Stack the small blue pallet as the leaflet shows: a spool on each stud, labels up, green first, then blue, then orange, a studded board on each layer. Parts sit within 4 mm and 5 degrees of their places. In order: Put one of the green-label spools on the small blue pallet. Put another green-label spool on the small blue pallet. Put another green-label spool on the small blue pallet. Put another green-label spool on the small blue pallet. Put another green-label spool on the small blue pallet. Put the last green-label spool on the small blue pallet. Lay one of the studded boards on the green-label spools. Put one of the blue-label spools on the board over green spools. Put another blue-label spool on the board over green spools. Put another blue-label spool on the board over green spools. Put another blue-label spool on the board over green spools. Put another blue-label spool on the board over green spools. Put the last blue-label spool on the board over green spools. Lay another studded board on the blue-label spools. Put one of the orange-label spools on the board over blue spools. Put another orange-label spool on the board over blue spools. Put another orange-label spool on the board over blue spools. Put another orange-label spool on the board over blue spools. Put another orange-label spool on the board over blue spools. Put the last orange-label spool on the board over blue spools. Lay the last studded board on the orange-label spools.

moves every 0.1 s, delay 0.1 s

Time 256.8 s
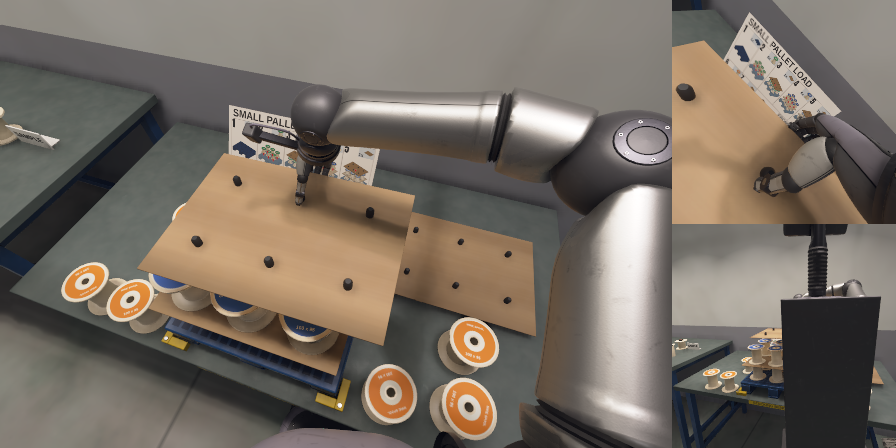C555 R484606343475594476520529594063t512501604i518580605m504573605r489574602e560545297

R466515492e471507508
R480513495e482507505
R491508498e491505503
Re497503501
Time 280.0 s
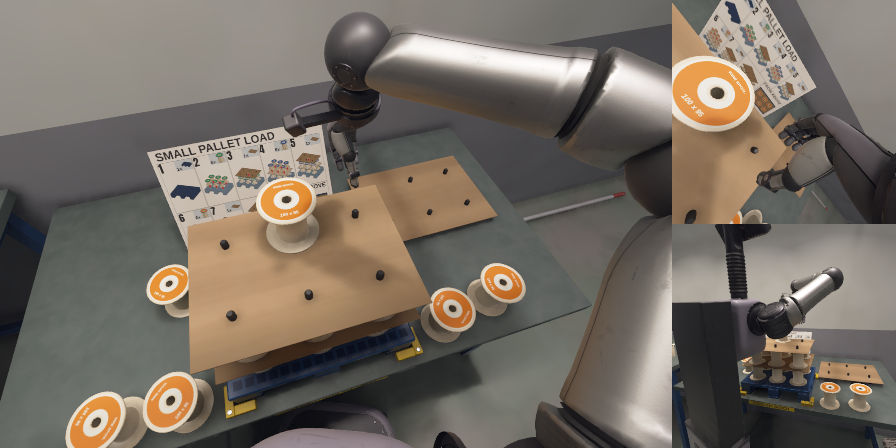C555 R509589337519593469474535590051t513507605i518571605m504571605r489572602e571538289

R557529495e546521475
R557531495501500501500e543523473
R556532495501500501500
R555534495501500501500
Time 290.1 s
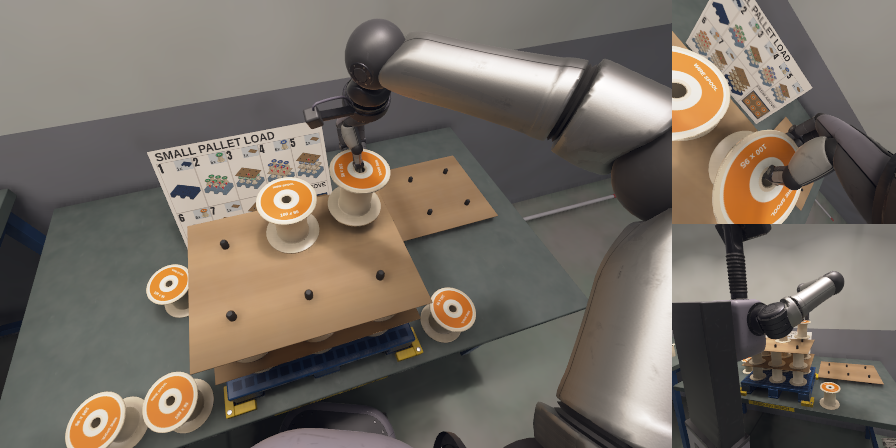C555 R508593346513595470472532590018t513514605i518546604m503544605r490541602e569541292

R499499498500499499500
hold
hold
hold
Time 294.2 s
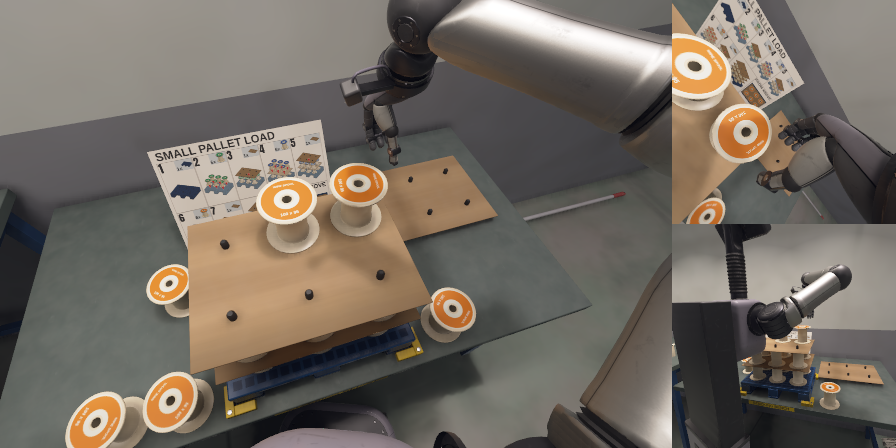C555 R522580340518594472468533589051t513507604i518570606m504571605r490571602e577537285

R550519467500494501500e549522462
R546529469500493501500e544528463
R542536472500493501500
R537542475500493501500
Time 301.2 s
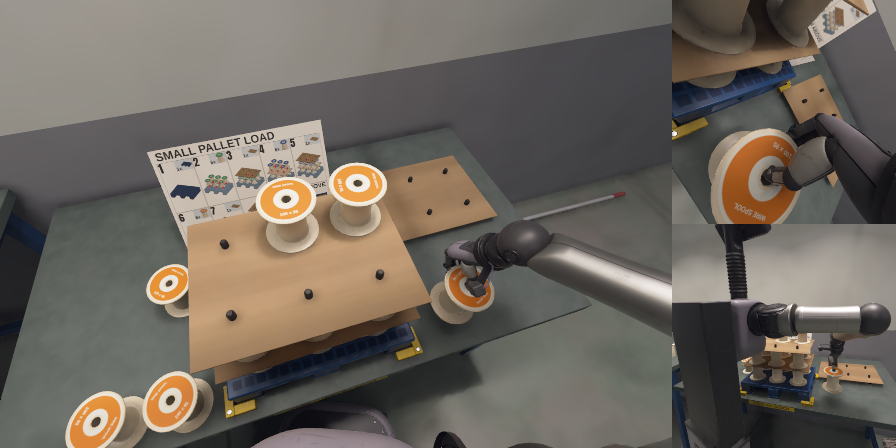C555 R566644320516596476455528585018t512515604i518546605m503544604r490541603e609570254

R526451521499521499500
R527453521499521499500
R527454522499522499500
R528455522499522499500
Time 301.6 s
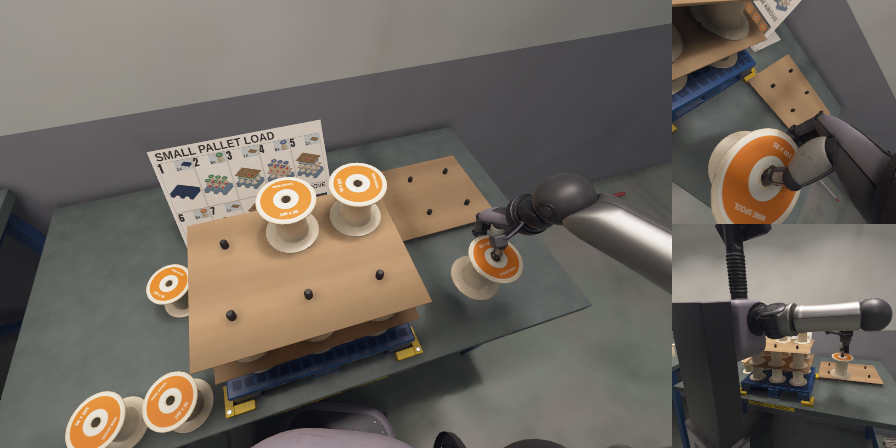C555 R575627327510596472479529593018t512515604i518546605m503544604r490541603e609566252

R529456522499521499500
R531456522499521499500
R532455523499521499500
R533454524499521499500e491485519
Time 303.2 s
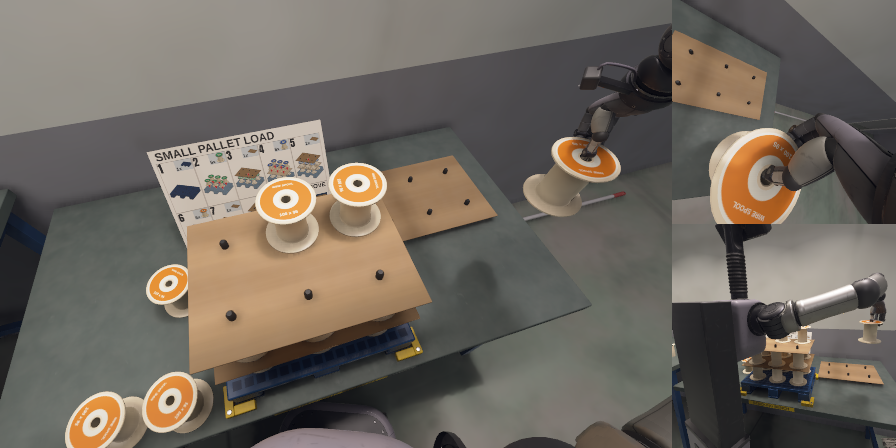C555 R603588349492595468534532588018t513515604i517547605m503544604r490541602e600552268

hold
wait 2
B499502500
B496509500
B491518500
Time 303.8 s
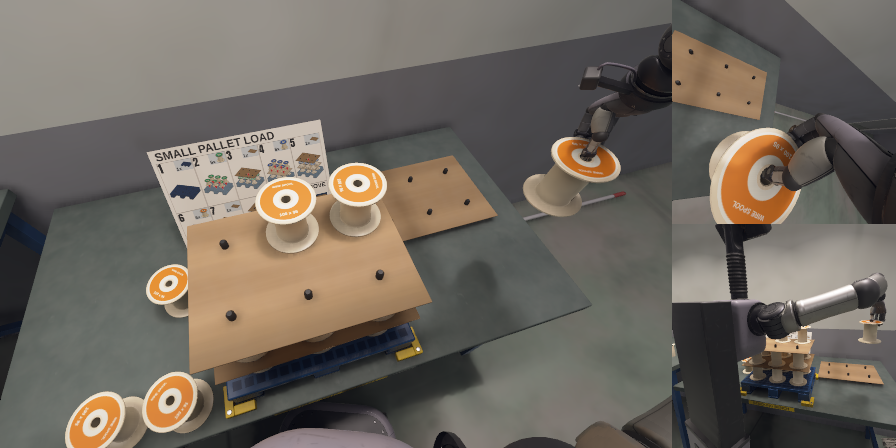C555 R603588348492595468534532588018t513515604i517547605m503544604r490540602e600552267

R495497497 B485527501
Rt500516497 B480536501
B477544501
B474550501
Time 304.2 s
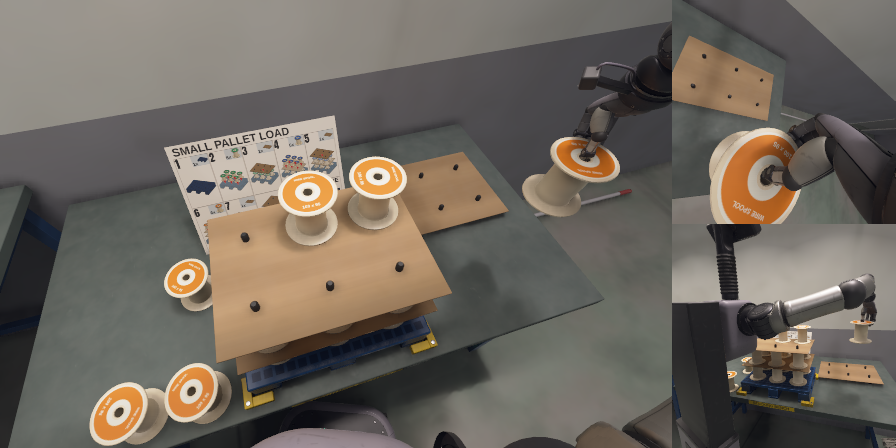C555 R603589348492595468534532588018t513515604i517547605m503544604r490540602e597552265

B472554501
B470557501
B470558501
B470558501
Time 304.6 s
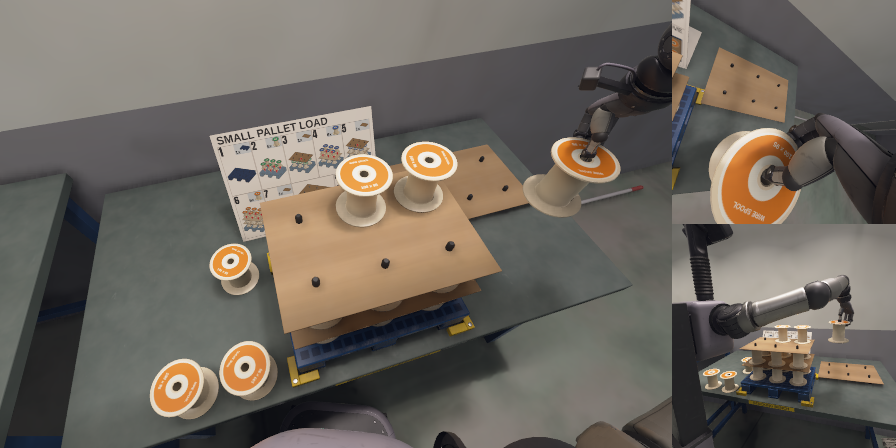C555 R603588348492595468534532588018t513515604i517547605m503544604r490541602e600552267

B470557501
B472553501
B475548501
B478542501
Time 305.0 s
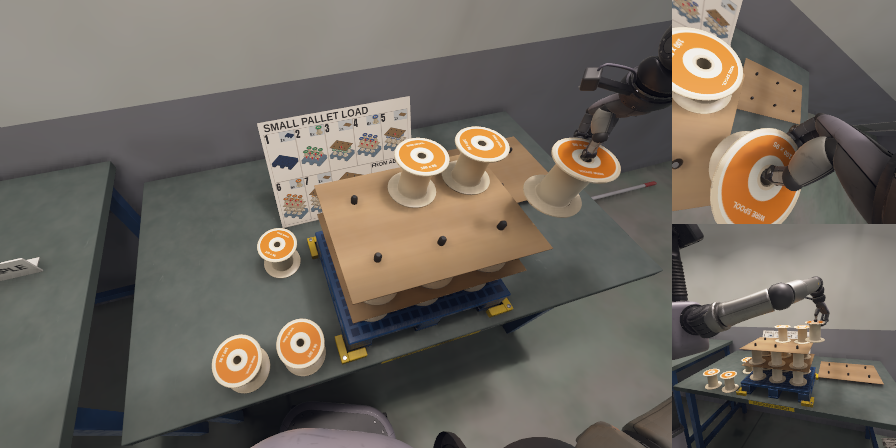C555 R604588348493595468534532588018t513515604i517547605m503544604r490541602e601552268

B481535501
B486527500
Rt499516498i500495499m501494497 B491517500
B496508500
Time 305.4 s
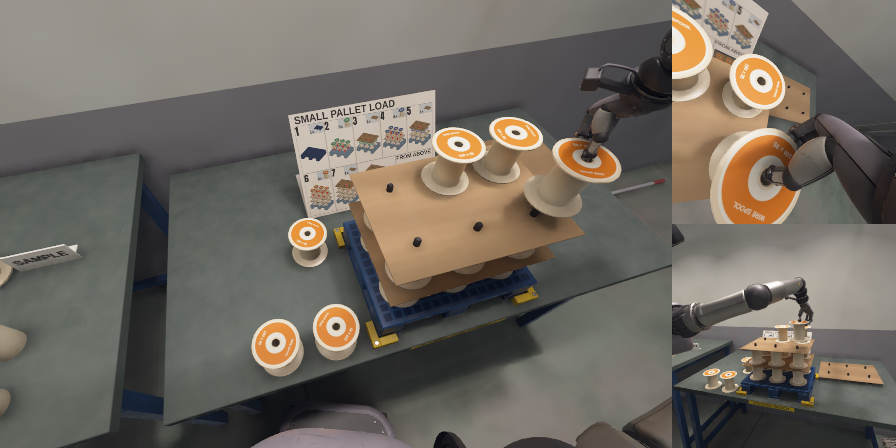C555 R604588348493595468534532588018t513515604i517547605m503544604r490541602e601552268

hold
hold
hold
hold
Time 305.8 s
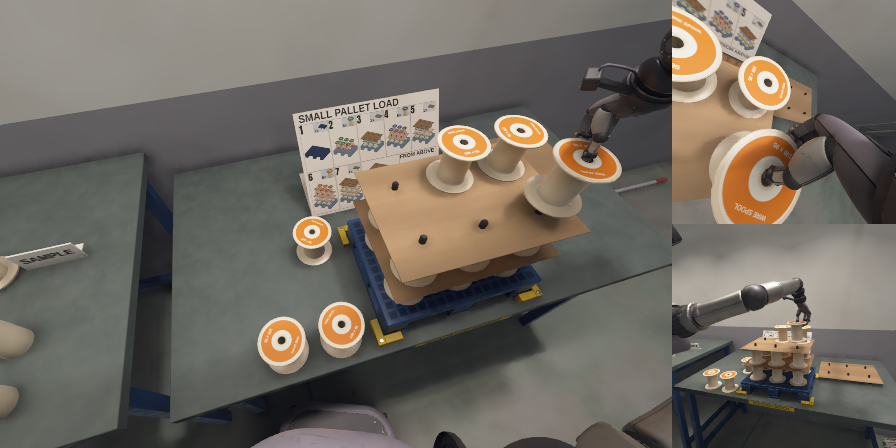C555 R604589348492595468534532588019t512514605i518548606m503544604r490541602e600552267

hold
hold
hold
R500503500
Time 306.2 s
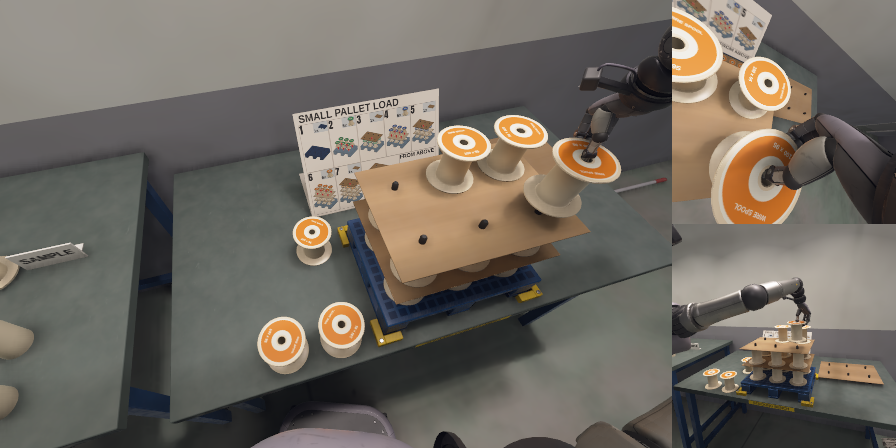C555 R603588348493595468534532588019t512514605i518548606m503544604r490541602e601552267

R500508500
R500510500
R500509500t501516497i499493498
hold
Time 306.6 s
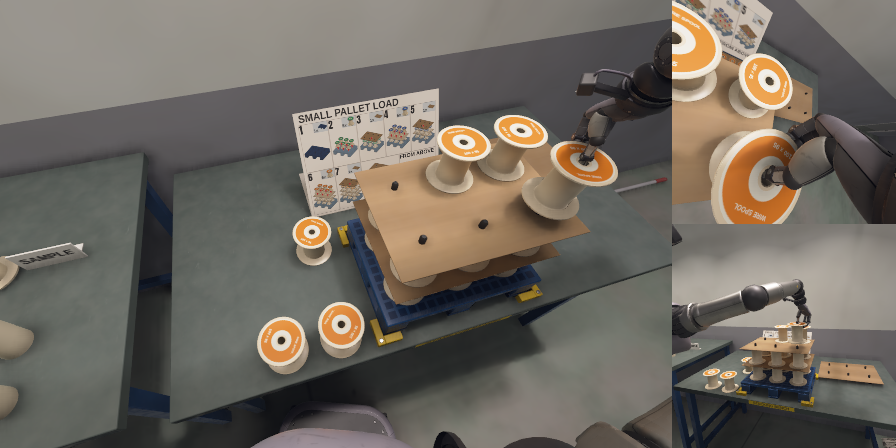C555 R604590348493595468534532588019t512514605i518548606m503544604r490541602e601553267

R499502499
hold
hold
hold
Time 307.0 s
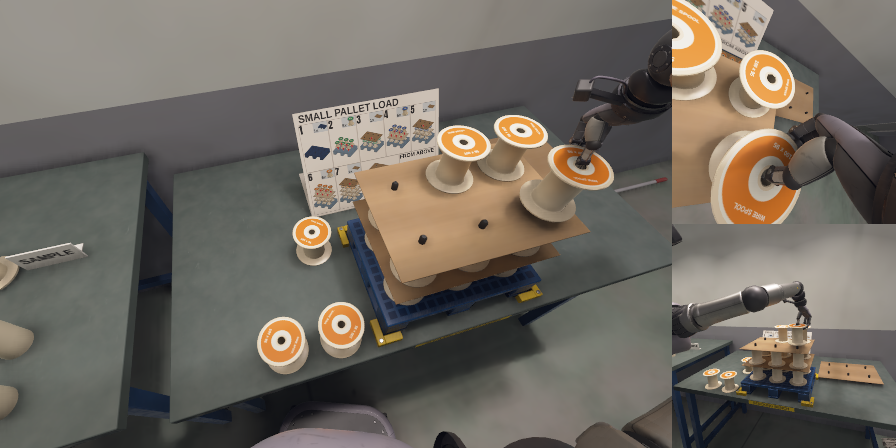C555 R604593349493595468534532588019t512515605i517548606m503544604r490541602e601553267

R499502500498500500500
R499506500496500499500
R499511500
R499513500
R499514499499500500500
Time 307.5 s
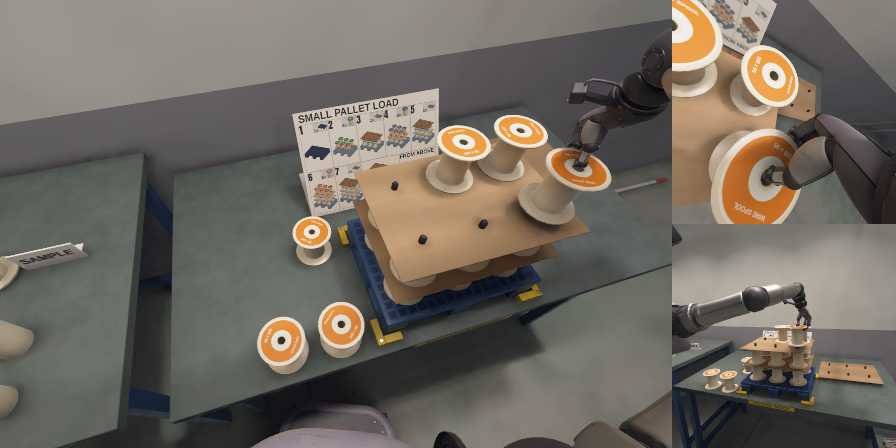C555 R604595349493594465534535587019t512515605i517548606m503544604r490541602e600553269

R499514499
R499511499
R499507499
R499503499
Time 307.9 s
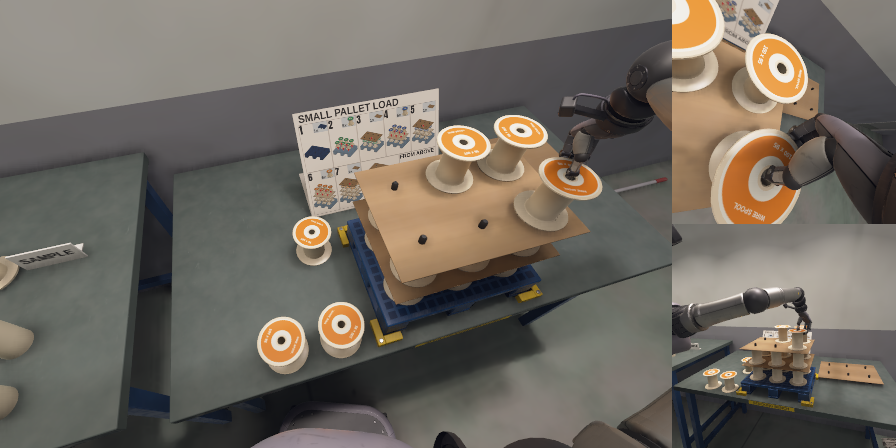C555 R604600349493593464534536587019t512515605i517548606m503544604r490541602e600555269

hold
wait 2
Rt500508499i500497499m501497499
R500499500t500501500i500501500m500500501
R501499502t500499500i500502500m500502500r500502500
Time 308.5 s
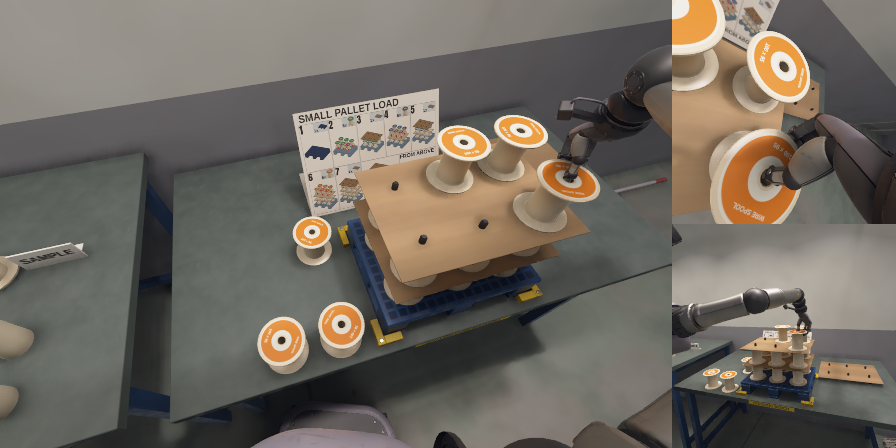C555 R604601349493593465534536587019t512514605i517547606m503543604r490541602e601555269

R501499503t500498500i500503500m499503500r500503500
R501499504t499497500i500504500m499504500r500505500
R501499504t500494500i500511500m500512501r500513501
R501498503t500487499i500519500m500522501r500522501
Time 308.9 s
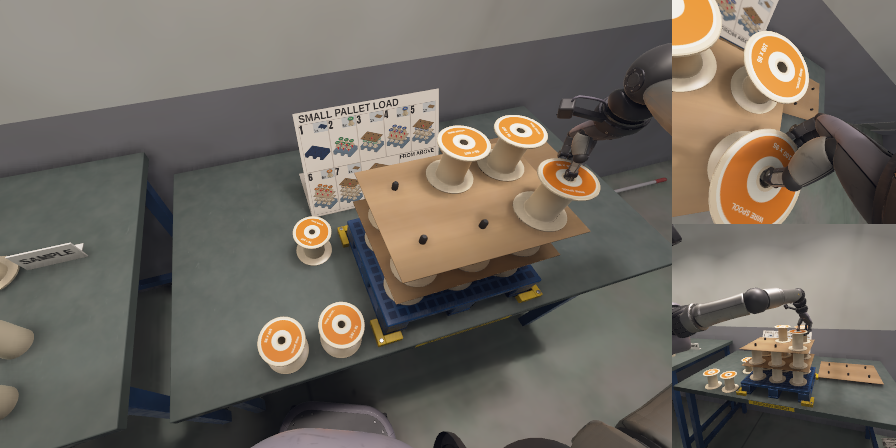C555 R605601350493593464534536587026t513510605i517550606m502546604r490543602e600555270

R500495502t500487499i500518500m501518501r500524500
R499488501t500490499m501514500
R498484499r500509499
R498486498r500503500
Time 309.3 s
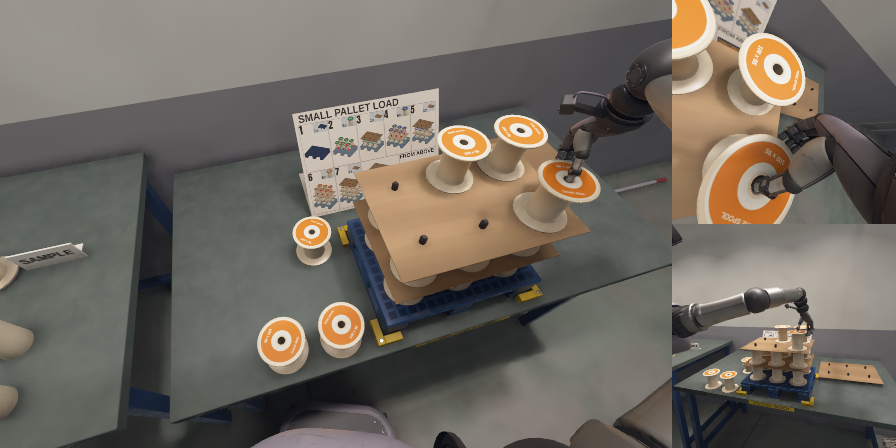C555 R605599351493593464534536587058t513498604i517570606m503567606r490568602e599554271

Rt500502500m500502500
Rt500507501
Rt500510501
Rt500509501
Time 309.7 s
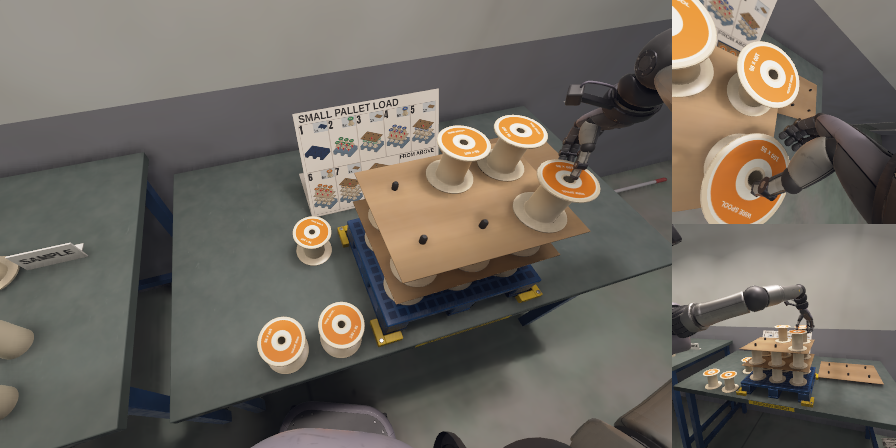C555 R605596350493593464534536587061t513498604i517571606m503571605r490571602e599553271

Rt500506500
hold
R499497500
R499489500
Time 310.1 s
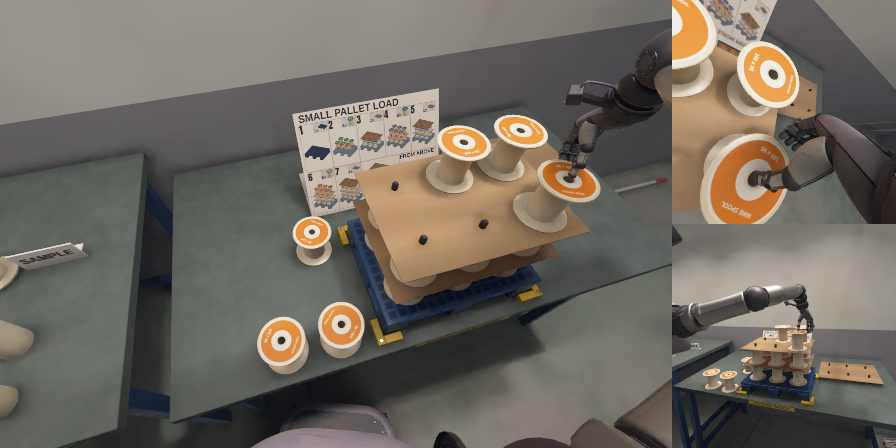C555 R605596350493593464534536587052t513507605i517571606m503571605r490571602e599553271

R496479500
R489470500501499500500e496492502
R477466500e495490502
R461468499501499499500e495489501
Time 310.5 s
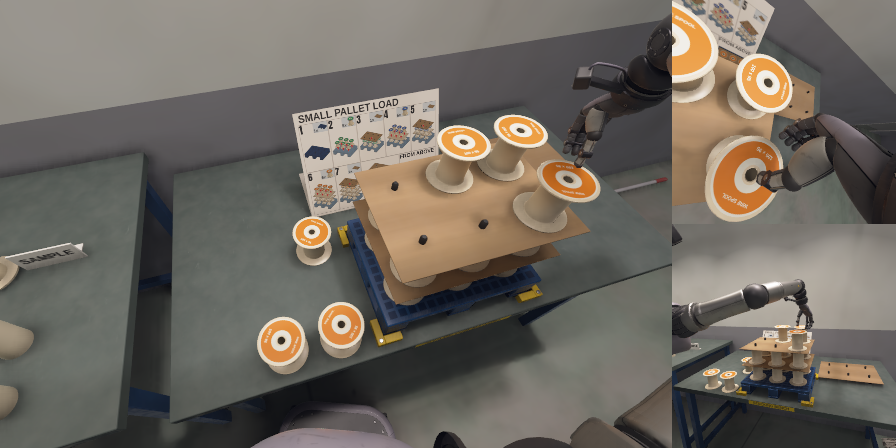C555 R603589351493593465534535587051t513507605i517571606m503571605r490571602e598551271

R447473498502499499500
R439480495
R435487491502499500500
R434493488502498500500
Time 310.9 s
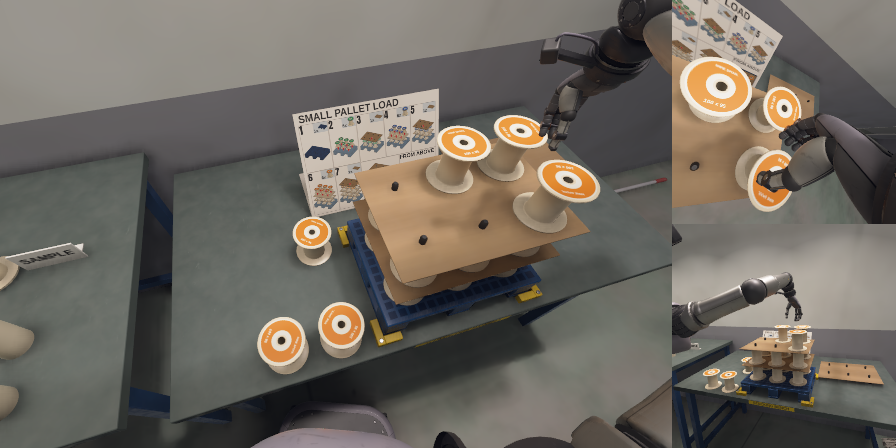C555 R585580350495594467533533588051t513507605i517571606m503571605r490571602e596547272

R435498485502498500500e496494501
R436502482502498500500e496496502
R437506479502498501500
R438510477502498501500
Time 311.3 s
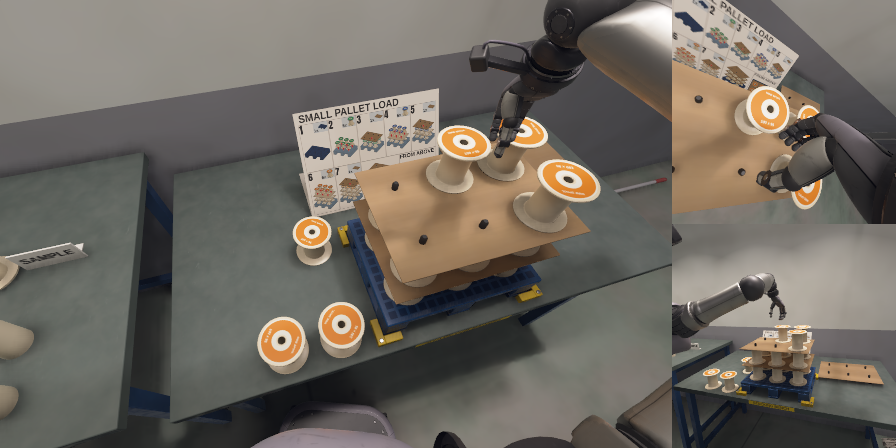C555 R562580344496595469531530590051t513507605i517571606m503571605r490571602e594544272

R439514474503498501500
R441518472503498500500e492495507
R444522470e491497509
R447527469502498500500e490498512
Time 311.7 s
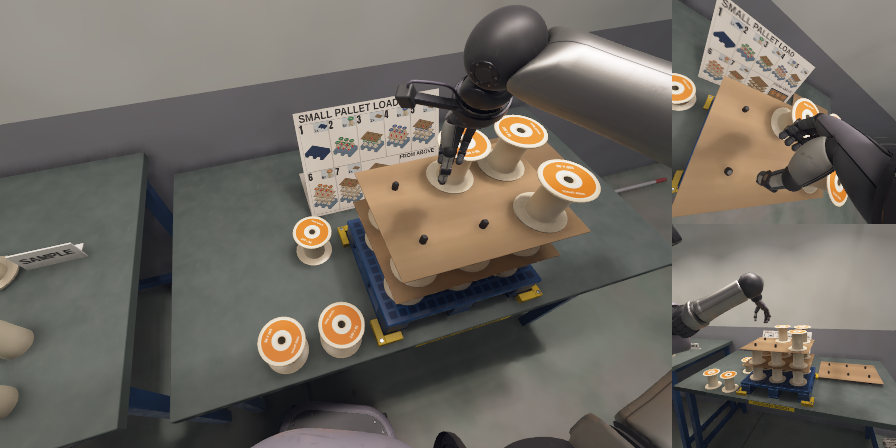C555 R541585335496596473529527592051t513507605i517571606m503571605r490571602e592541273

R451531468502498500500e488498513
R454535468503498501500e486499515
R458539468502498501500e483501517
R462544469502498501500e481504520
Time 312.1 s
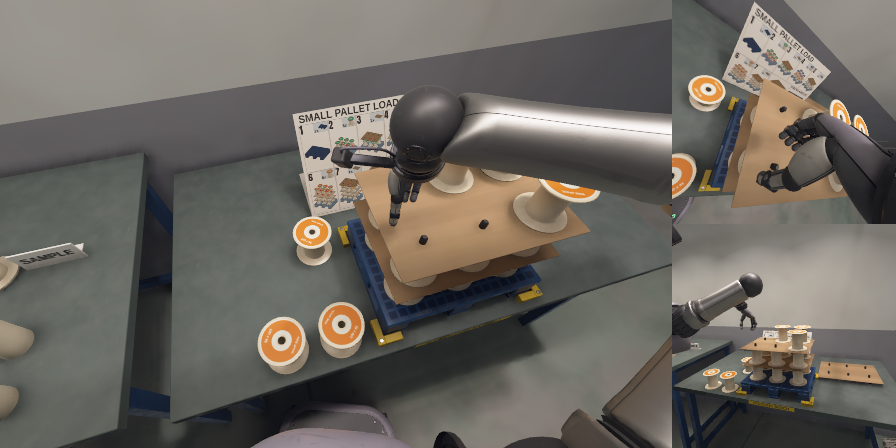C555 R524597324497597476527524593051t513507605i517571606m503571605r490571602e587541278

R466548471502498500500e478507523
R470552473502498500500e476511526
R475556476502499500500e475516527
R480559479502499501500e475522527
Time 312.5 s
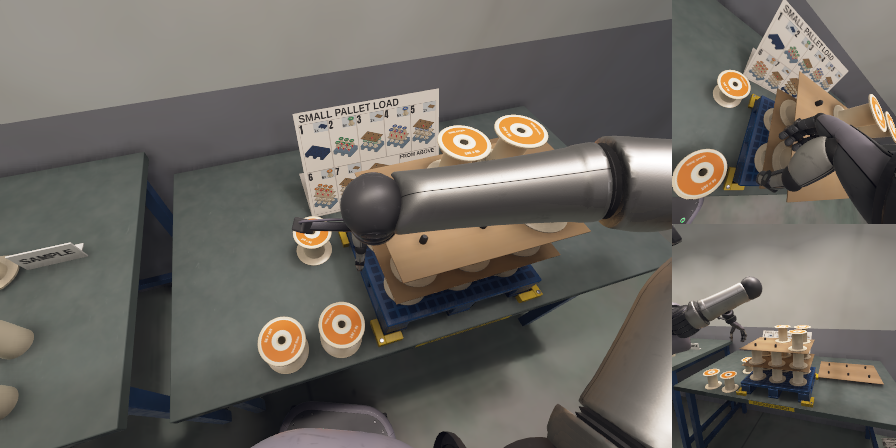C555 R512615314498598478524522595051t513507605i517571606m503571605r490571602e580542286

R485561483502499501500e476529526
R489563487502498501500e477534524
R493562492e479537520
R496556495501499500500e483535516
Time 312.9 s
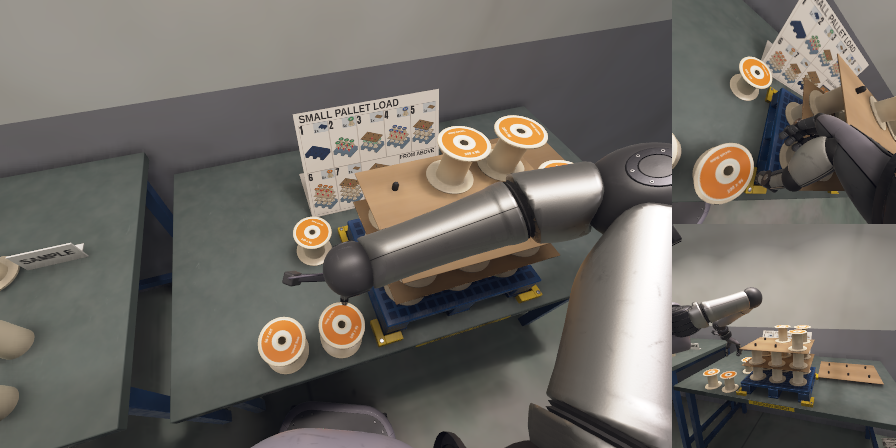C555 R507638308497598480523520595051t513507605i517571606m503571605r490571602e571552295

R498547498e487532511
R499535499501500500500
R500524499
R500512499
